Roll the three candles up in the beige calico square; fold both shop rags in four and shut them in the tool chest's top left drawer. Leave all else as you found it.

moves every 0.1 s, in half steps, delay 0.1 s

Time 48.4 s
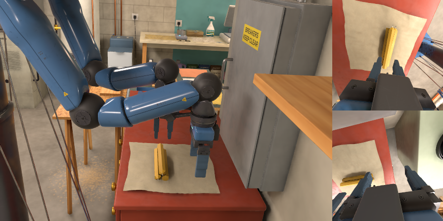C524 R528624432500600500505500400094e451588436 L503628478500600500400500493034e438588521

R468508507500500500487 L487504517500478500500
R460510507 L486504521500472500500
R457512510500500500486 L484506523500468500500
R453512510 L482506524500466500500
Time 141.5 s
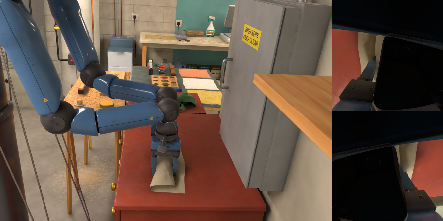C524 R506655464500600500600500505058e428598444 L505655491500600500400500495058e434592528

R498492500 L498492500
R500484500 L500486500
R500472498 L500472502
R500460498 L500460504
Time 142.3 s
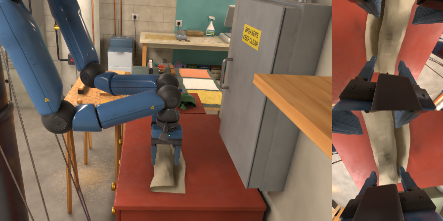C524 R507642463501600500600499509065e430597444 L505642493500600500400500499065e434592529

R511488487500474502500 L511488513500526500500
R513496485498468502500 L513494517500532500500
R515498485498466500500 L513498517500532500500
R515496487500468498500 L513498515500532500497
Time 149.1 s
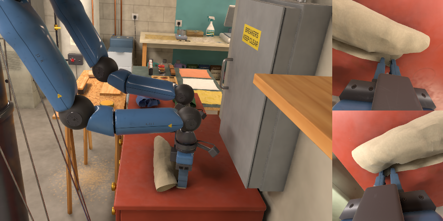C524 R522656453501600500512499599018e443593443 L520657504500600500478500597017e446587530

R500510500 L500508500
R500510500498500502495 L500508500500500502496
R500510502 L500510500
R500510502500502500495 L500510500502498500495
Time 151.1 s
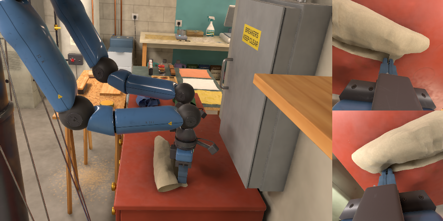C524 R521654455500600500513500599004e442593444 L520654503500600500476500597004e445587530

R492484499500510502500 L490484499500490500500
R492484499500512500500 L490484499500488502500
R492484499498512500500 L490484501500486502500
R492484497498512500500 L490484503502488500500
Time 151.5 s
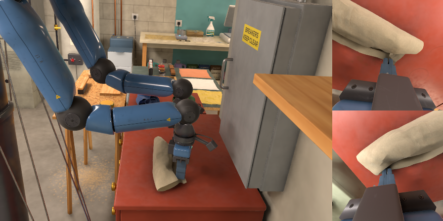C524 R519651455500600501520499598002e440594443 L518650503500600499469501595002e443588530

R490482497498512500500 L490484503502488500500
R490482497498514500500 L490486503502486502500
R490486497500516502500 L488486503502484502500
R490488497500518500500 L488488503502482500500
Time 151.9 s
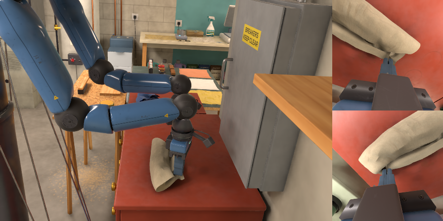C524 R517646455500600500531500595002e438595443 L516647503499600500459500591002e441590531

R490488495498522500500 L488490503502478500500
R488488497498524500500 L488490503500476500500
R488490497498524500500 L488490503500476500500
R488490497498524500500 L488490503502476500500
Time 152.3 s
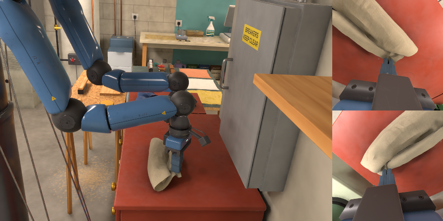C524 R515644454500600501544500590002e437595443 L514644503500600499446500584002e439591531

R488490497500524500500 L488490501502476502500
R490490497500524500500 L488490501502476502500
R490490497500522500500 L488490501500478500500
R492492497498516500500 L492494501500484500500
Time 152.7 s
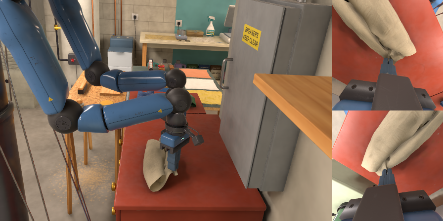C524 R512642454500600501561499579002e434596443 L511642502499600500431500572002e437592532

R494496498498510500500 L494496502502488500500
R498498500
R500500500500502500500
hold
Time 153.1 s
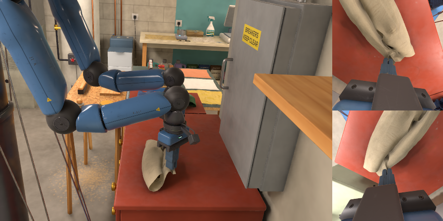C524 R511641454500600500566500575002e433596443 L510641503500600500426500567002e436592532

L500500500
hold
R496498498500504500500 L496500500500496500500
R494498498500508500500 L494498500500492500500
R490498499500514500500 L488498501500486500500
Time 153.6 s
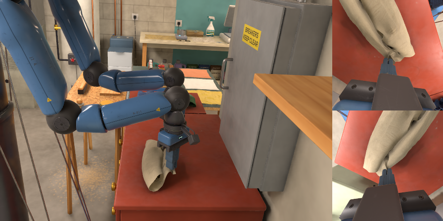C524 R511641454500600501567500574002e433596442 L510641502500600500425500566002e436592532

R486496499498518500500 L484498499500482500500
R482496499498522500500 L482496499500478500500
R480498500500524500500 L482496499500476500500
R480498500500522502500 L482498499500476500500
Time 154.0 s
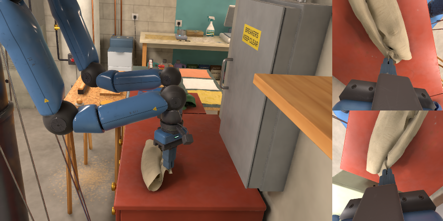C524 R508641454500600500576500564002e431597442 L507641502500600499417500556002e433593532

R484496499500522502500 L482498499502478500500
R484498499500524500500 L482498499502478502500
R482498497500524500500 L482498499500476502500
R482500497500522500500 L482498497500478500500
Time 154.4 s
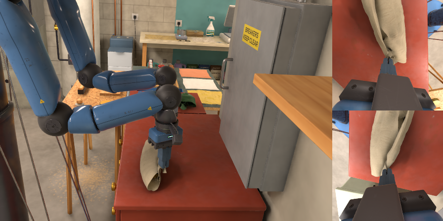C524 R504640453500600501588500548002e426598442 L502640502499600500407499538002e430595533

R482500499500520500500 L480500500500480500500
R480502500498520500500 L480504500500480500500
R482502499498520500500 L482504499500480500500
R484504497500520500500 L482504499500480500500
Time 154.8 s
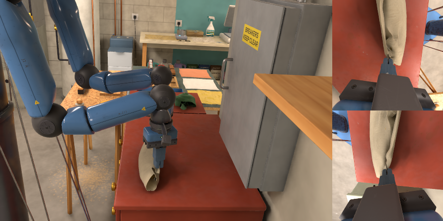C524 R500641453500600500594500533002e422599441 L498641502500600499403500523002e426596534

R482504497500520500500 L482504499500480500500
R482504499500520500500 L482504499502480500500
R482504499500520500500 L482502499502480500500
R482504497500518500500 L482504499500482500500
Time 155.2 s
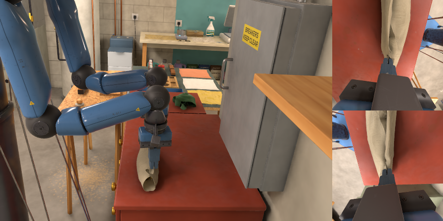C524 R497641453500600501598500520002e419600441 L495641502500600500400500509002e424597535

R486502497500516500500 L484504499500484502500
R488502499500514500500 L488502499500486502500
R492502499498510500500 L492502501500490500500
hold
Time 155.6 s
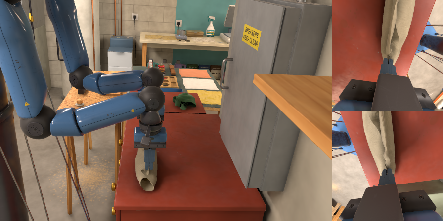C524 R493642453500600501600500507002e416600440 L491642501500600499400500496002e421598536

R500500500
hold
hold
R498500500 L496500500
R494500498 L492500501
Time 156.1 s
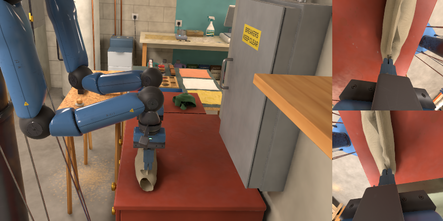C524 R493642453500600500600500506002e416600440 L491642501500600499400500495002e420598536

R490500499 L488500501
R486500497 L486500501
R484502497 L484502499
R484502497 L482502499
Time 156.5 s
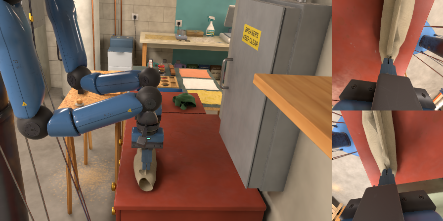C524 R491642453500600500600500506002e414601440 L489642501500600499400500495002e419598537

R486502497500502498500 L482502501500498498500
R486504497502504496500 L484504501502496496500
R486506499501506492500 L486506501501494492500
R486506497499508488500 L486506501501494488500
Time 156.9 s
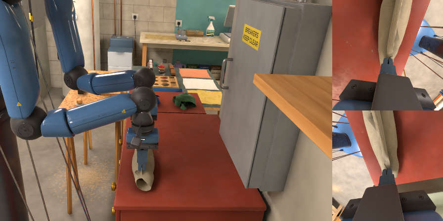C524 R488643452503600501600497504002e408601439 L485643501502600500400502493002e413600539

R486508497499508488500 L488506501501492486500
R488508497501508488500 L488508501501492488500
R492508499501506492500 L490508503501494492500
R496506498500504496500 L496506500502496494500
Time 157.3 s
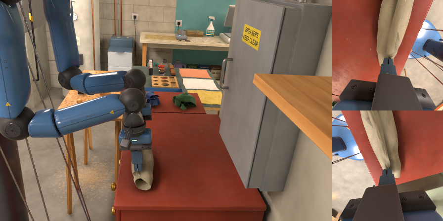C524 R485644452511599502599489499002e401601438 L482644501511599500401511488002e408600541

R498506498
hold
hold
hold
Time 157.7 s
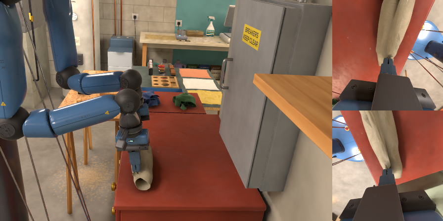C524 R484644452514599502599486497002e399601437 L482644501514599500402514486002e407601542

hold
L498504502
R498504498 L496504502
R494502498 L494502500
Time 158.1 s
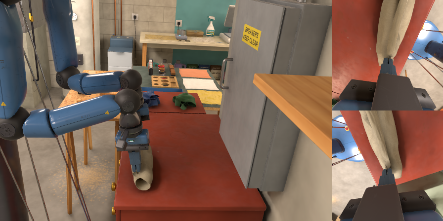C524 R484644452514599502599486497002e399601437 L482644501514599500402514486002e406601542

R492502499 L492502501
R490502499500500498500 L490502503
R490504499 L490502503500500498500
R492506499498500496500 L492504503500500496500
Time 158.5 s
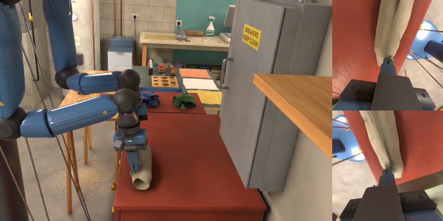C524 R483644452514599502599486497002e397601437 L480644501514599500402514486002e405601543

R494506498498500494500 L492508503502500494500
R494508498500500494500 L494508500502498494500
R494510496500500494500 L496508500502498494500
R498508498500500494500 L498506502502500496500
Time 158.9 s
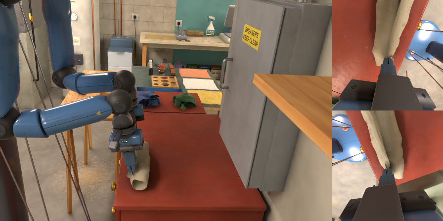C524 R480645452518598502598482497002e393600436 L478645501518598500403518486002e402601545

R498504498 L498504502
L500502500502500498500
L500500500
L498500500500500500500
